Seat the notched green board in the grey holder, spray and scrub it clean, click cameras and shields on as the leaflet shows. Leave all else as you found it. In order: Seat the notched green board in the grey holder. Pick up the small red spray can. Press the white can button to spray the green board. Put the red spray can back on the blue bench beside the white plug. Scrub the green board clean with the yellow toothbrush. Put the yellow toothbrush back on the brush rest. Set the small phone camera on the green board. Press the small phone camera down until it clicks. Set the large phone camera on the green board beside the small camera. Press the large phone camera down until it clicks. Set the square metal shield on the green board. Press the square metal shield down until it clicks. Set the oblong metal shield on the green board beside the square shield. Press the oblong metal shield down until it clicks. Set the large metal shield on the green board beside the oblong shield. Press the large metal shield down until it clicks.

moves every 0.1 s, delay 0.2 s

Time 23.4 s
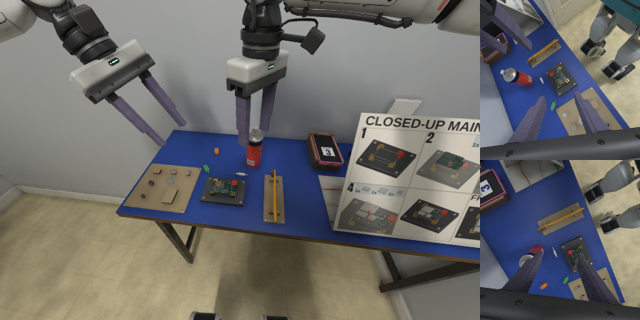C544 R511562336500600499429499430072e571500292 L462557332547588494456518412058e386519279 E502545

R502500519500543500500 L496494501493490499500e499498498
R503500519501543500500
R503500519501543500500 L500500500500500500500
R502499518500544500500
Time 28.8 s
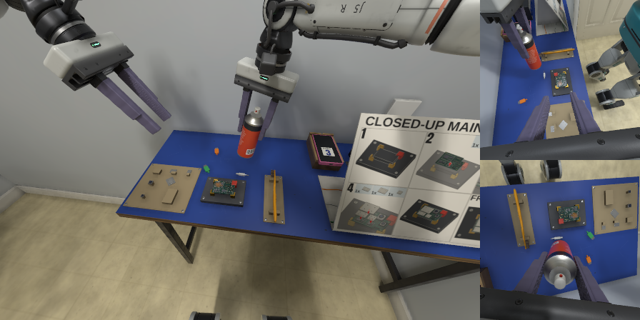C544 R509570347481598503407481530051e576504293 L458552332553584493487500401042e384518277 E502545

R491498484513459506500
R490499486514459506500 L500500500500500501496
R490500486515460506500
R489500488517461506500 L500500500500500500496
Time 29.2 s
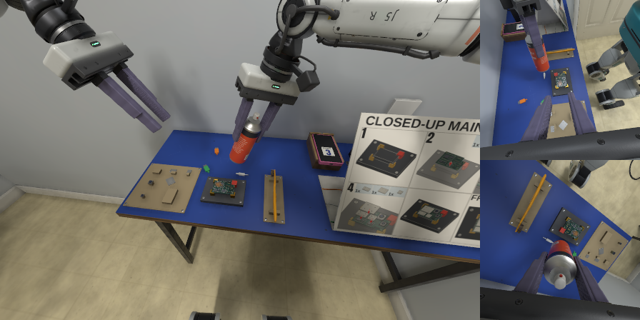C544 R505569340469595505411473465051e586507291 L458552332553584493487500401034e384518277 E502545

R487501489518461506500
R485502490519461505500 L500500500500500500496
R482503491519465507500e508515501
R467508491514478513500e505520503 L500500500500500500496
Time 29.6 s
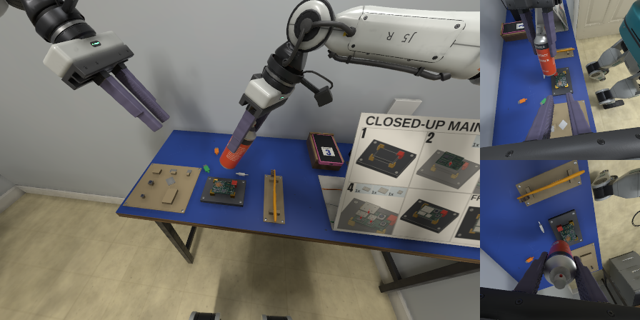C544 R500570334457590506451483414051e593514291 L458552332553585493487500401026e384517277 E502545

R451514491508491518500e497525507
R443519496504498519500 L500500500500500500496
R441520502502500518500
R442520506502501518500 L500500500500500500496
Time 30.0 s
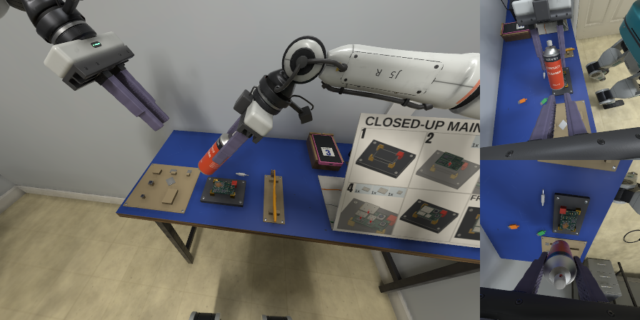C544 R485574331439579508486499401051e594523293 L458552332553585493487500401018e384518277 E502545

R445520507502501517500
R456516505501501513500 L500500500500500500497
R469511504501501509500
R484505502 L500499499500500500497
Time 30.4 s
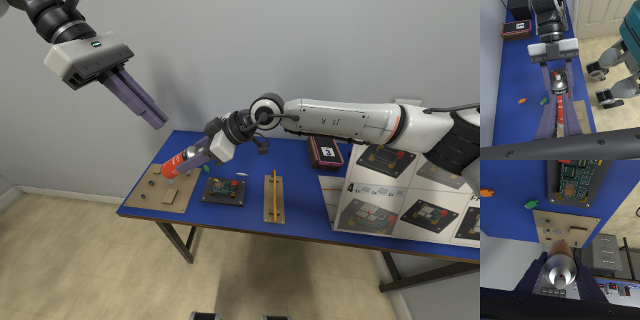C544 R460583332421560510487499401051e583538298 L458552332552585493487499401010e384517277 E502545

R496502501500500502500
hold
hold
L510514499
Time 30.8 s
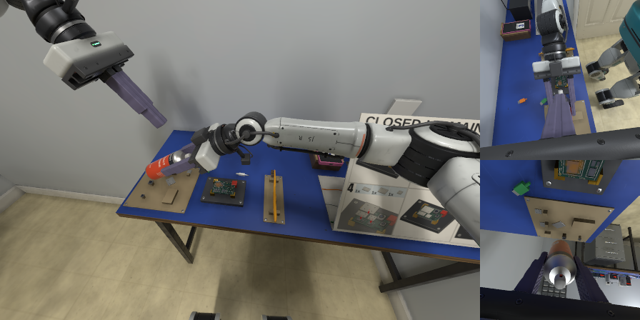C544 R451586333416553511487499401051e578545299 L458552332552585493487499401000e384517277 E502545

L521529497
L528539496
L529541496
L524535497
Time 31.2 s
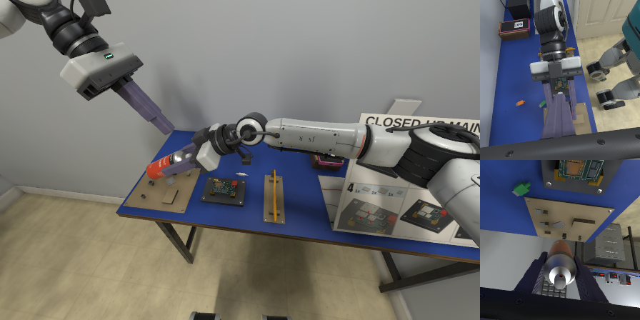C544 R452586333416553511486498401051e578545299 L463558332552585493487499401000e385520278 E502545

L516526498
L504516499
L495509501
L491506501
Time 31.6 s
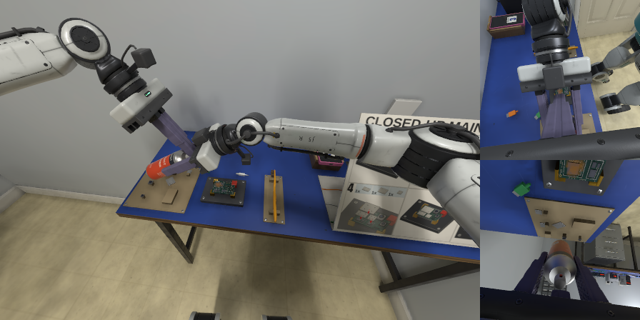C544 R452586333416553511486498401051e578545299 L473574330552585493487499401000e386525281 E502545

L490506502e495501495
L492505502e497497496
Le498498497
hold
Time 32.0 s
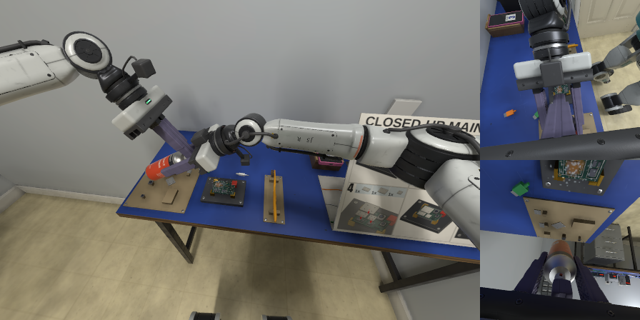C544 R451587333416553510487498401051e578545299 L472576330554584492487500401000e385526280 E502545

hold
L501499501501499502500
L506493500
L499484501
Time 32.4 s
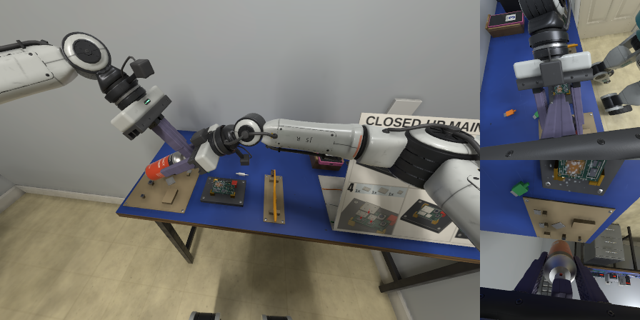C544 R451587333416553510487498401051e577545299 L471576330554584492487500401000e385525280 E502545

R504498499501500499500 L489474502
R513495498500500496500 L479464502
R527489497499500492500 L475458502
R541483495498500488500 L479463502
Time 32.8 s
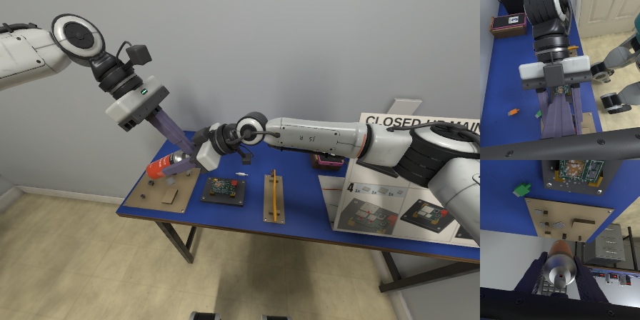C544 R452586333416553511486499401051e579544299 L470569331553585494488500401000e385523279 E502545

R551480493498500486500e527463491 L486477502
R555479494498499484500e525463489 L494501500
R556479496497500483500 L501523498
R556481501496501481500 L504541497
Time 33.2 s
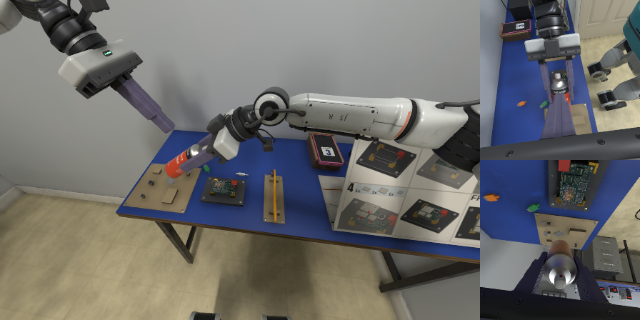C544 R469579331426567510486499401051e589531296 L461554332553585494488500401000e384519277 E502545

R553484506494503481500 L505551496e494516497
R538489509488516486500 L506553496e495514497
R522494509482530491500 L505550496
R515497509480536494500 L504539497
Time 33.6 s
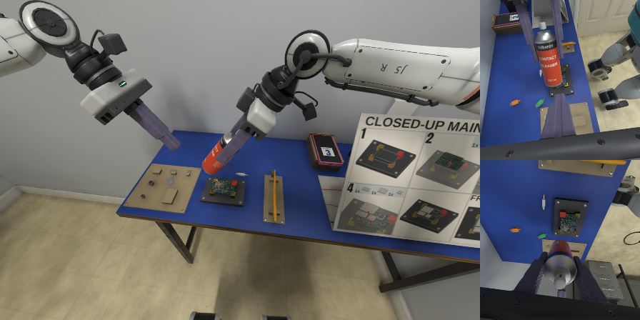C544 R494571332447585507483498401051e595519292 L463571331552585493488500401000e382524276 E502545

R513498510482537495500 L503527498
R512499511484538494500 L502514499
R511499513484539494500
R510499514485539494500
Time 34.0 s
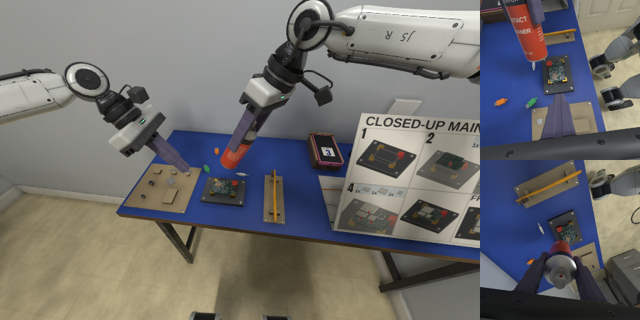C544 R502570336460592505436477427051e591512291 L465588329553585493488500401000e381530276 E502545

R509500514487539494500e481487501
R509501515489539494500e479487501
R508501516490540494500
R507501516491540494500
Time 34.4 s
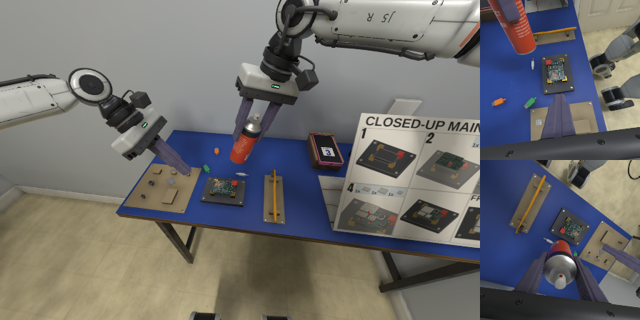C544 R506570342472596504405473482051e583506292 L465589329552585494488500401000e381530276 E502545

R507502516491540493500
R506502515493541493500
R506503513494541493500
R506504511496541493500
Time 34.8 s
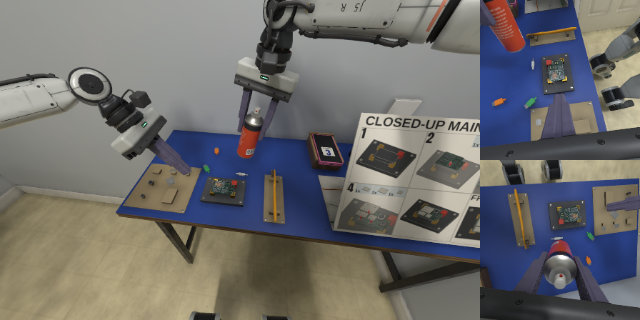C544 R510570349484599502412485545051e572503293 L465589329552585494488500401000e381530276 E502545

R505507511497540493500
R506516513498532494500
R507528515499522496500
R505536510500511498500
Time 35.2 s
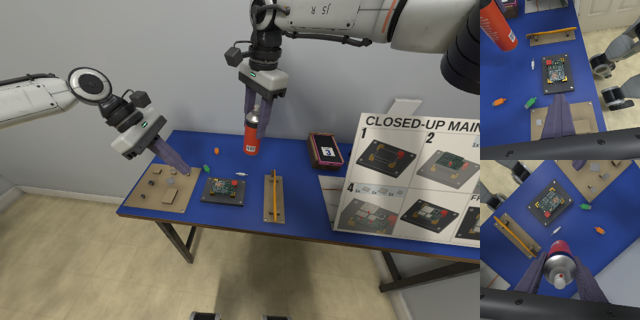C544 R512573355496600501455497589051e561504294 L465589329552585494488500401000e381530276 E502545

R501538504
R500530500
R500518500
R500508500
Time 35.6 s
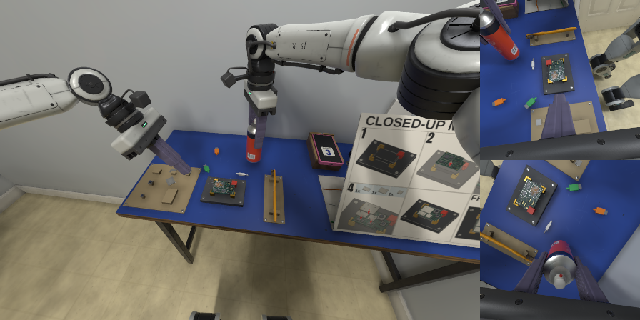C544 R514588359500600500474500597051e557513297 L465589329552585494488500401000e381530276 E502545

hold
hold
R500500500500500500521 L500500500500500500521
hold
hold
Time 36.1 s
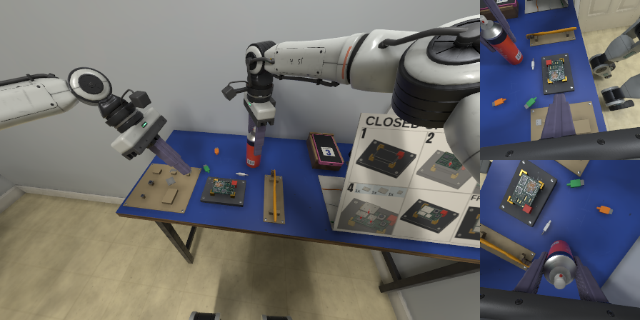C544 R514593359500600501474499597051e558515298 L465589329552585494488500401000e381530276 E502545

hold
hold
hold
hold
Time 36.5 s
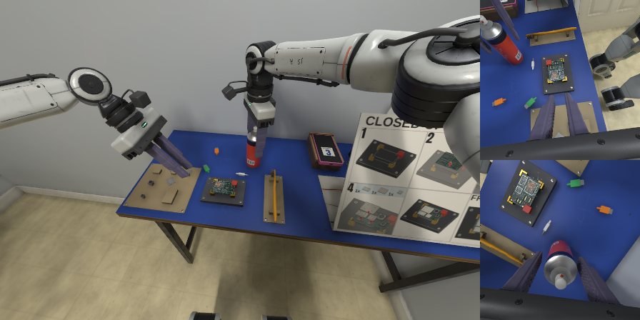C544 R514593359500600500474500597072e558515298 L465589329552585494488500401021e381530276 E502545

hold
R497499499
R485498496
R472497492500499500500
R471497488500490500500
R477497486500478500500
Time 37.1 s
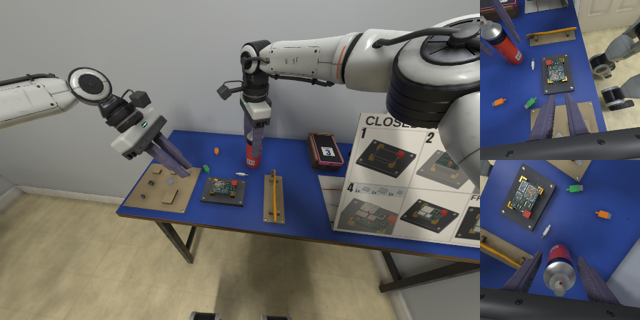C544 R510592358500600501474499597072e556515298 L465589329552585494488500401021e381530276 E502545

R491499487500466500500e502492498
R504500489500458500500
R510500489500456500500
R510500489500455500500
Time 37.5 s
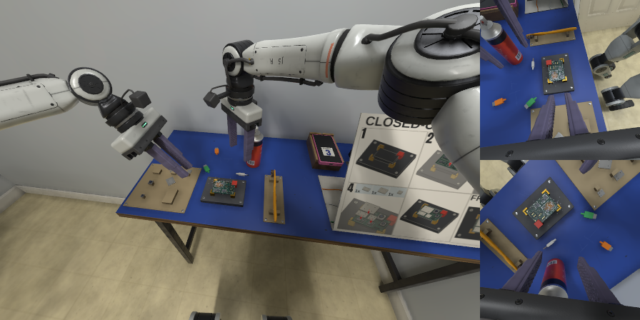C544 R502592352500600501438500578072e552513297 L465589329553585494488500401021e381530276 E502545

R510501489499455500500
R510501488499455500500
R511501488500455500500
R511500488500455500500
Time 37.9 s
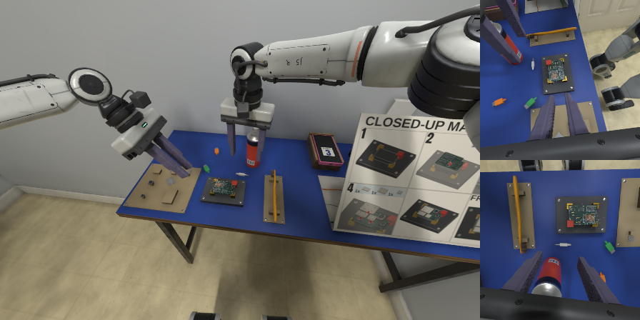C544 R507592347500600500402500520072e561511297 L465589329553585494488500401021e381530276 E502545

R510500488500455500500
R510502488500454500500
R510501488500454500500
R511500488499455499500e514501498
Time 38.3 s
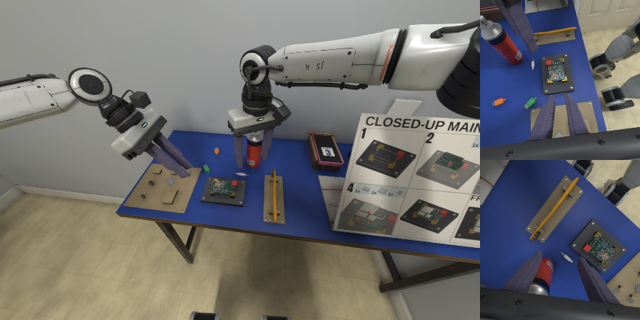C544 R512592341500600501412500452072e570512297 L465589329553585494488500401021e381530276 E502545

R511501489499455499500e514500497
R510501489500455500500
R510501488500455500500
R511501488499455500500
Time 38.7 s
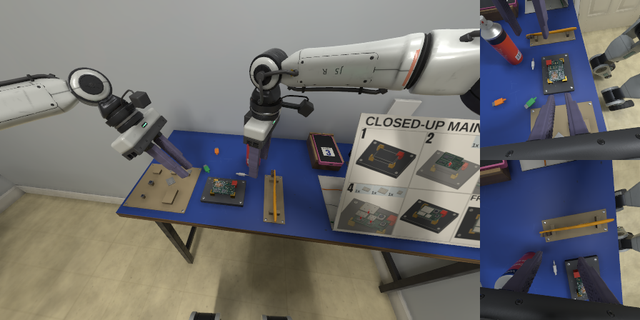C544 R516592336500600500464500407072e578512296 L465589329553585494488500401021e381530276 E502545

R511501488499455500500
R510500488500455500500
R510500489500455499500
R510501489500455499500e512502496
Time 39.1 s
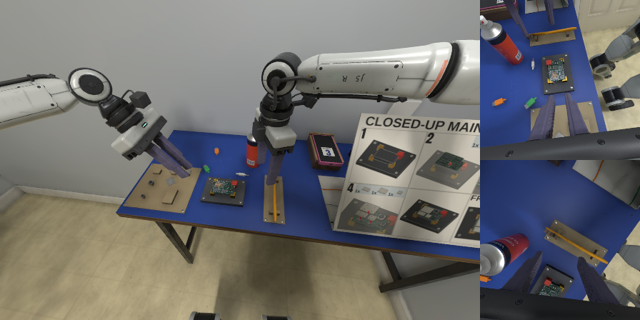C544 R521593331499600500533500406072e585515294 L465589329553585494488500401021e381530276 E502545

R508502491500455500500e511502496
R507502492500455500500e510504497
R508506490499460500500
R510512489499467499500
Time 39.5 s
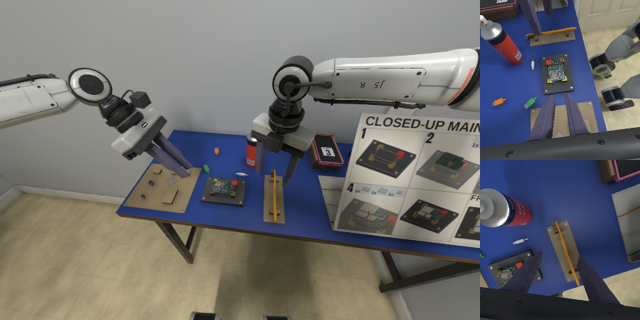C544 R525593327500600501586501449072e591516293 L465589329553585494488500401021e381530276 E502545

R507520492500481499500
R503524497500494500500
R501516500
R500505500
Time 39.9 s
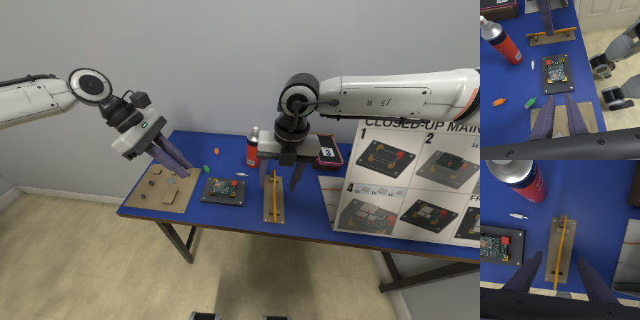C544 R528600323500600500599500487072e596520292 L465589329553585494488500401021e381530276 E502545

hold
hold
R500500501
R500500502 L500500502 B499500500
R500500504 L500500504 B496500500
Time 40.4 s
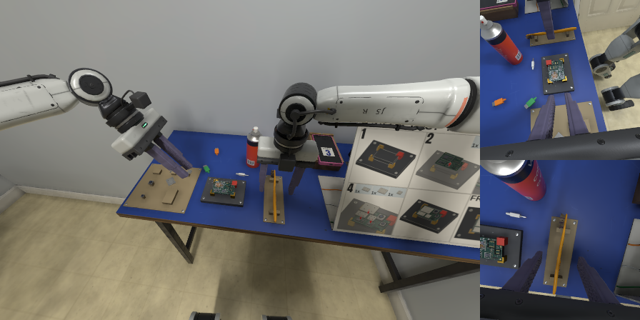C544 R528602323500600500599500487072e596522292 L465589329552585494488500401021e381530276 E502545

R500500506 L500500506 B494500500
R500500508 L500500508 B492500500
R500500511 L501500511 B489500500
R500500512 L501500512 B487500500
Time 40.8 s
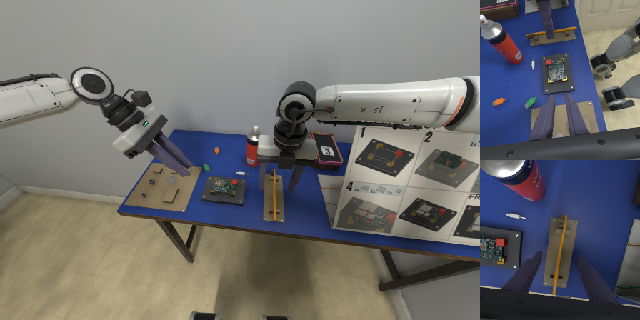C544 R528602325500600500599500487072e595523292 L465589331553585494488500401021e382531277 E502545

R501500513 L500499513 B487500500
R501500514 L500500514 B486500500
R500500515 L501501515 B485500500
R500499515 L501500514 B485500500
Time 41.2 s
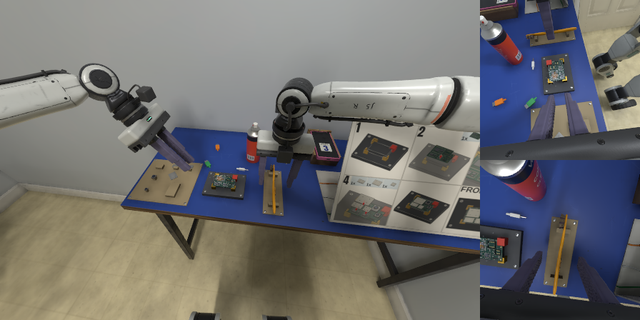C544 R529603330500600500599500487072e593524294 L465589337553585493487500401021e385531281 E502545

R501500514 L500500514500500500500 B486500500
R501501513 L500501514 B487500500
R501500512 L501500513 B488500501
R501500510 L500499510 B490500501
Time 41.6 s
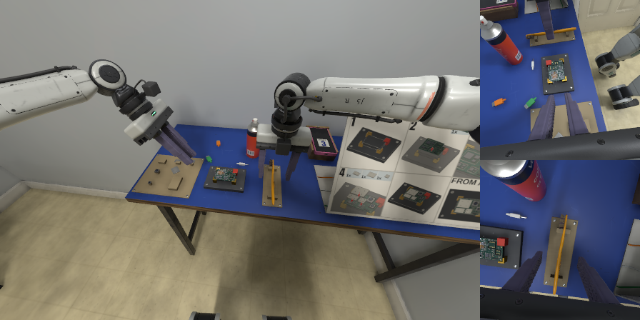C544 R529602337500600500599500487072e590525295 L465589343553585493487500401021e389531284 E502545

R500500508 L500500508 B492500500
R500500507 L500501506 B494500500
R500500504 L501500503 B496500500
L500500502
